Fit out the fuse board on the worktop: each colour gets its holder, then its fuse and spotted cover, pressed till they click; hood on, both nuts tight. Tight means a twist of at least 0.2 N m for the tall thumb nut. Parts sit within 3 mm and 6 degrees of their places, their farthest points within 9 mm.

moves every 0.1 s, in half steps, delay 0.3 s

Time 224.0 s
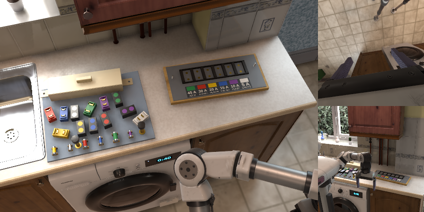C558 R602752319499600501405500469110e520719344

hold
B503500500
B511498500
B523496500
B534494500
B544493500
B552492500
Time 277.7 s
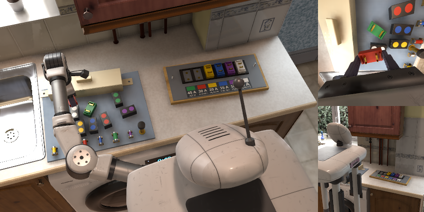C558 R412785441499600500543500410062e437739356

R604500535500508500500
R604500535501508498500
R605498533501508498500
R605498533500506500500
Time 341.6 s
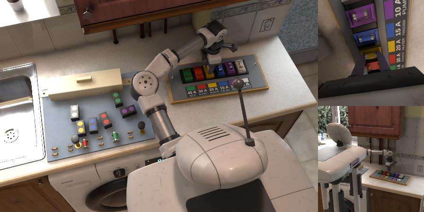C558 R548794484499600500518500402034e483737422

R430474456
R413492444
R407500438
R407500437
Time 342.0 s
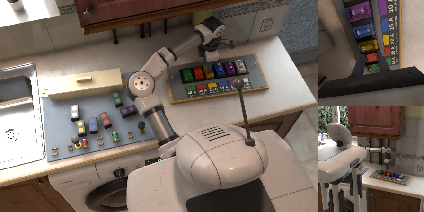C558 R541785480499600500519500402034e475733415

R409500438500498500500
R409500438
R406502439
R408500440498498499500
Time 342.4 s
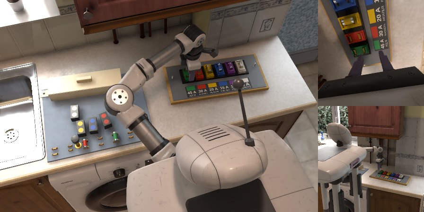C558 R523785468499600500519500402044e461732403

R408500440
R408500440
R408500440
R409500438500498500500
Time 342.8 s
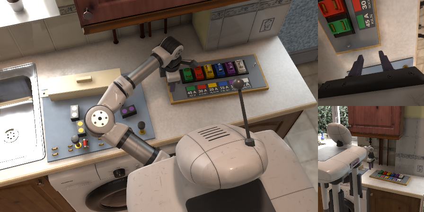C558 R501785453500600500520500402044e445734379

R409500438
R408500440
R408500440499498502500
R406500439
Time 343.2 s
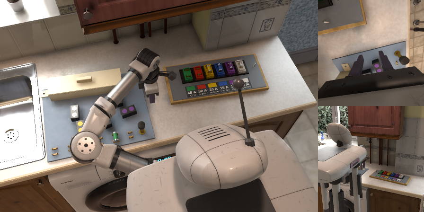C558 R481785439500600500521500402044e438737357

R406500439
R408500440500498500500
R408500440
R408500440e513504430
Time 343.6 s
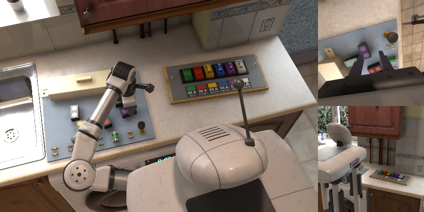C558 R463785427500600500522500402044e436740342

R408502440e521480429
R408500440499498502500e522480440
R410500441
R420508448
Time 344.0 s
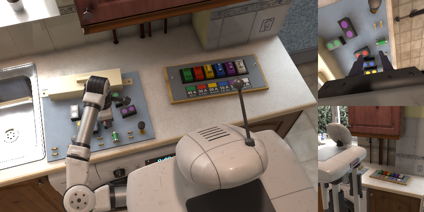C558 R440785412500600500523500403044e439742321

R446528465
R472542482
R489540494
R496530499
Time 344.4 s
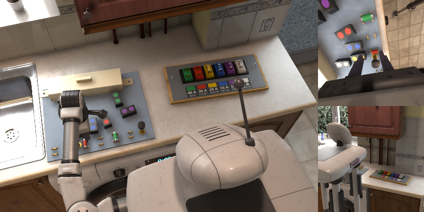C558 R424785400500600500523500403044e442743313

R500514500
R502504501
hold
R500500500
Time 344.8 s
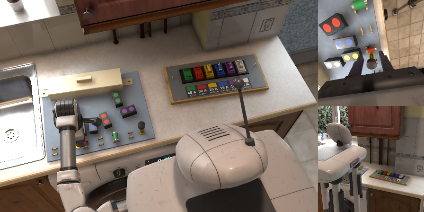C558 R420794398500600500523500403044e441747311

R500504500
R503516499
R504528499
R504534499
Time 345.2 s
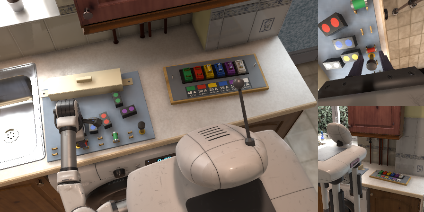C558 R420794398500600500523500403044e441748311

R503534499
R500526500
R500516500
hold
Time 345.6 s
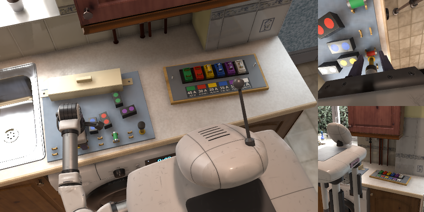C558 R421800398500600500523500403044e441750311

R500502500
R500500500500500500486
hold
hold
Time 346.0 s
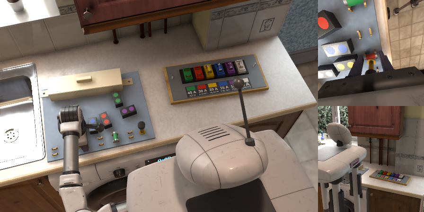C558 R421803398499600500524500403044e441752310

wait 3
R500500500500500500495
hold
hold
R500484500
R500464500
R500438500
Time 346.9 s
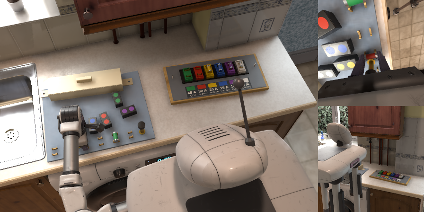C558 R421803398499600500524500403035e441752310

R504422506
R523428518
R547446535
R568472548
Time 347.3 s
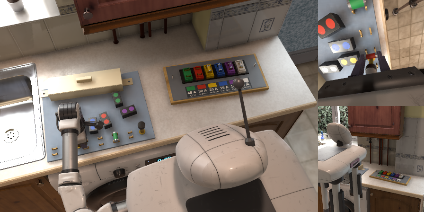C558 R421796398499600500524500403035e442748311

R584492559
R589500563501500498500
R589500563
R587500561501502498500
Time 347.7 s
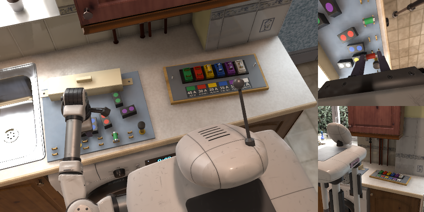C558 R433784406499600500524500403035e440740320

R587500561
R587500563
R587500563500502500500
R589500563
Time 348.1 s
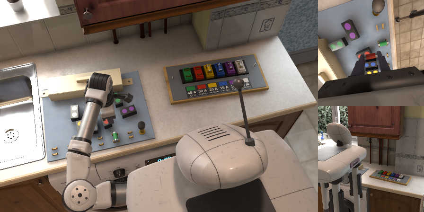C558 R450784419500600500523500403035e438737330

R589500563
R587500563
R587500563501502498500
R587500563
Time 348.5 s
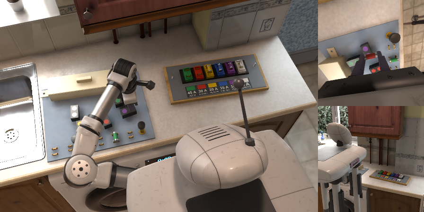C558 R471784434499600500522500402035e439733354

R587500563500502500500
R587500563500502500500e532514599
R587500563e537522599
R587500563
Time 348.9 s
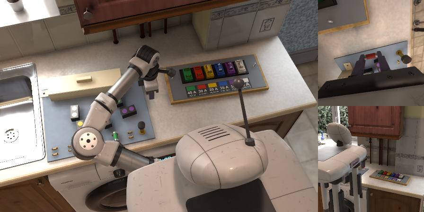C558 R490784448500600500521500402035e444730374

R587500563500502500500
R587500563
R587500563
R585500562
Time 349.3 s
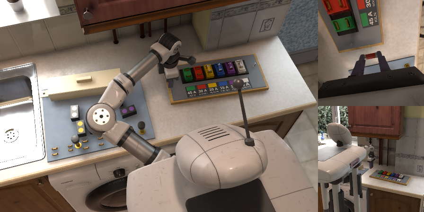C558 R507784461500600500520500402035e451732390

R580502556
R565512545
R546520534
R523526518
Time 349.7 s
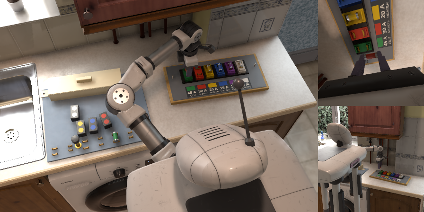C558 R526784474500600499519499402035e466732408

R507524504
R500516500500502500500
hold
hold
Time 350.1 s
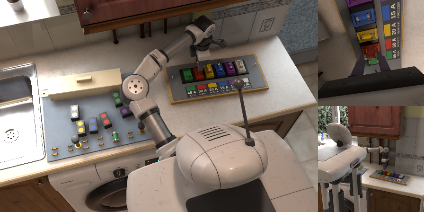C558 R536787482500600500519500402035e475735416

hold
R501510498
R501522498
R501524498
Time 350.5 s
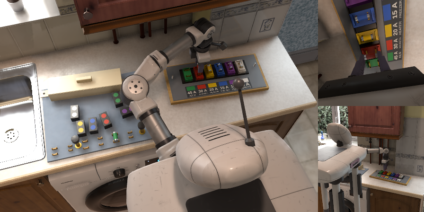C558 R536789482500600500519500402035e475736417

R500520500
hold
hold
R500512500
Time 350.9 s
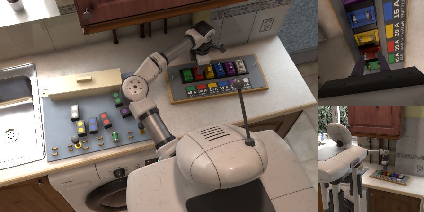C558 R536794482500600500519500402035e474737417

R500518500
R500524500
R500526500
R500528500
R500530500
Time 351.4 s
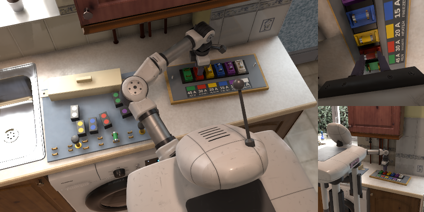C558 R536795482500600500519500402035e474738417

hold
R500528500
R500514500
R500500500
R500496500
hold
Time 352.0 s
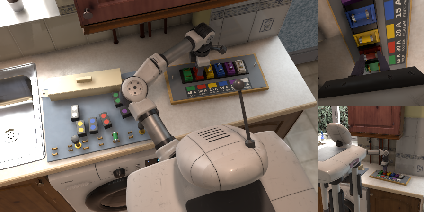C558 R536795482500600501519501402035e474738417

R501498498
hold
R500500500500500500510
R500500500500500500505
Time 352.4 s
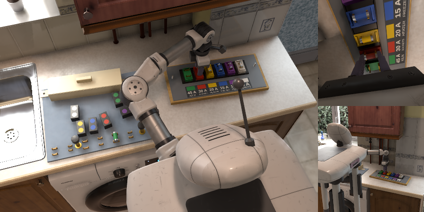C558 R536794482500600500519500402035e474738417

hold
hold
hold
R500490500
R498476499
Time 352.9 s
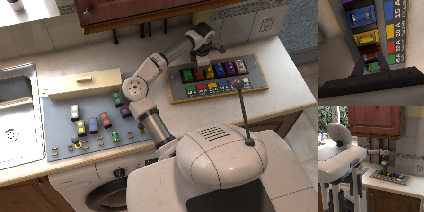C558 R536794482500600500519500402039e474738417

R485464487
R464460469500500500507
R444466452
R430480439500498500500
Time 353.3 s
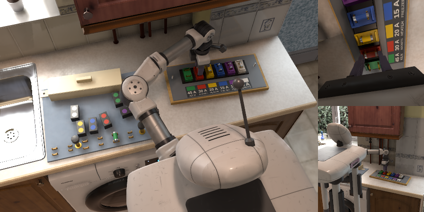C558 R536792482500600500519500402040e474737417

R423492432
R422498430500498500500
R422500430
R421500432498498499500
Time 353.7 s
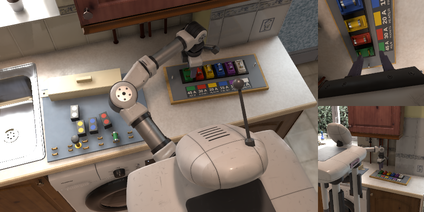C558 R525785472500600500519500402047e464733406

R421500432
R422502430500498500500
R422500430
R421500432500498500500
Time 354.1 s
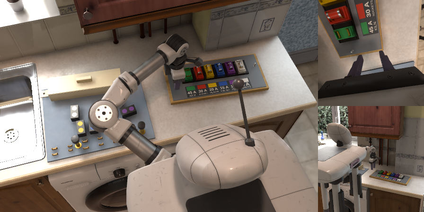C558 R508785457500600500520500402047e450732388

R421500432
R421500432498498499500
R421500432
R421500432499498502500
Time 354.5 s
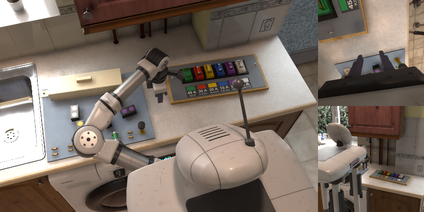C558 R491785441500600501522501402047e440735367

R421500432
R421500432500498500500
R423504432
R427510436499498502500
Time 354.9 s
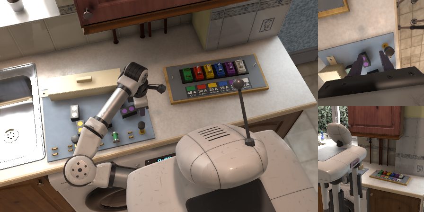C558 R474785426500600501523501403047e437739345

R439520448
R456532462
R472536476
R487530489
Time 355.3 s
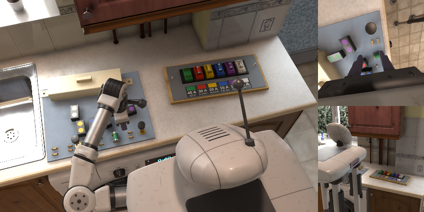C558 R458786411500600501524501403047e438744324

R497518497
R500508500
R500502500
hold
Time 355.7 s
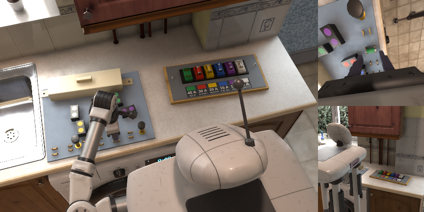C558 R451793405500600501524501403047e439749317

hold
R499508502
R497520503
R497530501
R500536500
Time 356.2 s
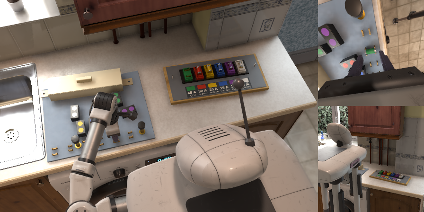C558 R451794405500600500524500403047e439750317

R502530501
R500522500
R500512500
R500504500
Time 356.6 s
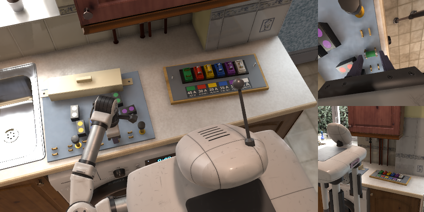C558 R450801405500600500524500403047e439753317

hold
R500500500500500500486
R500500500
hold
hold
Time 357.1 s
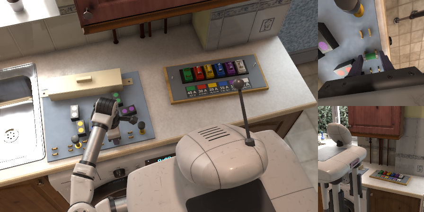C558 R450803405500600500524500403047e439754317

hold
hold
R500500500500500500495
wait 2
R500482500
R500462500
R506440506
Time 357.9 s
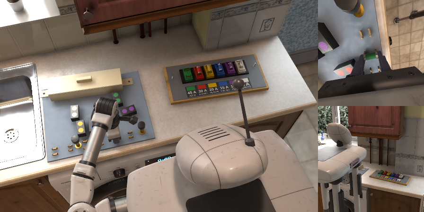C558 R450803405500600500524500403037e439754317

R517426518
R540430539498502499500
R559448557
R572472570
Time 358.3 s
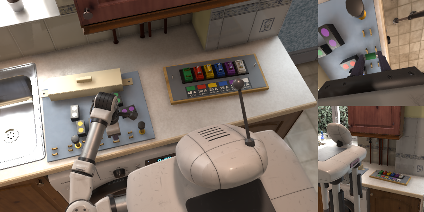C558 R451793406500600500524501403037e439750317

R576490576501502498500
R578498576
R580500577500502500500
R580500577500502500500
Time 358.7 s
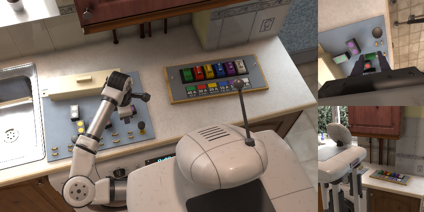C558 R467783422500600500523500403037e437740338

R578500576
R576500576502502501500
R577500578502504501500
R579500579
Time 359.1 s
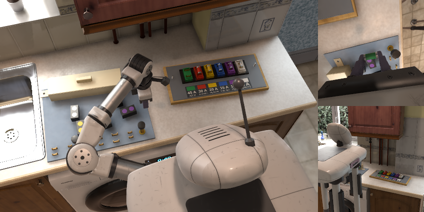C558 R484783439500600499522499402037e439735362

R578500576
R578500576501502498500
R578502576
R576502576
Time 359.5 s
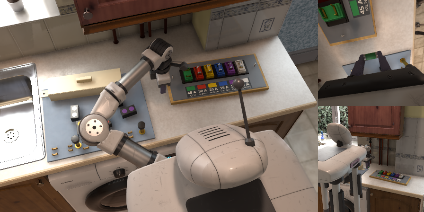C558 R501783456499600500520500402037e448733384

R572504570502502501500
R560512560
R547520547
R528526530
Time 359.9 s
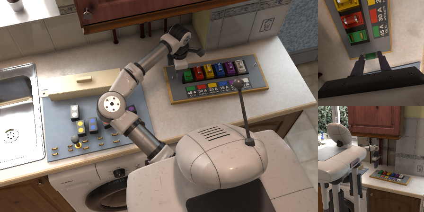C558 R515784471500600499519499402037e457733399

R515524513
R505514504
R502504501
hold
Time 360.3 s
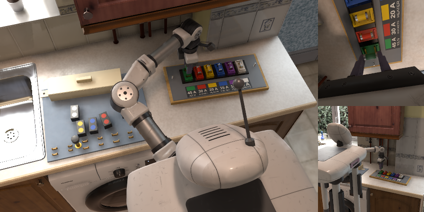C558 R524789480500600500519500402037e467736411

hold
R498510499
R498522499
R498524499
R500520500
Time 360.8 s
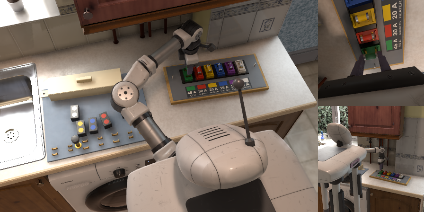C558 R525789480500600500519500402037e467736411

hold
R500510500
hold
hold
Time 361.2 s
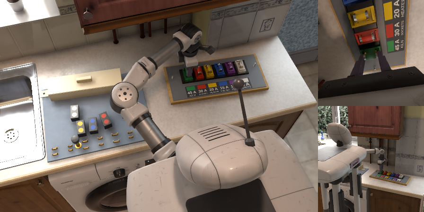C558 R524793480500600501518501402037e466738411

R500514500
R500520500
R500524500
R500528500
R500524500
R500526500
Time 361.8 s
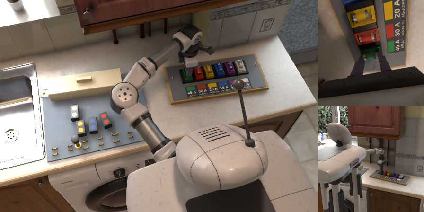C558 R524794480500600501518501402037e466738411

hold
R500524500
R500512500
R500500500
R500498500
hold
